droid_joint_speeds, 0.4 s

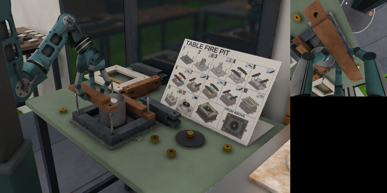R joints 23 -5 128 -42 -107 -120, 293 -171 159, 1 -1 -100, 20 98 -1, 40, tips 0 -26 150, 30 17 153, -22 12 150. Torso joints 833. Base. Camera -635 -449 603, 89 10 -44, 10 -99 -2

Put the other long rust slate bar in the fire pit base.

[0.01, -0.02, -0.04, 0.02, 0.05, 0.03, 0.83, 0.000, 0.000, 0.000, 0.000, 0.000, 0.000, 0.000, 0.000, 0.000, 0.000, 0.000, 0.000, 0.000]
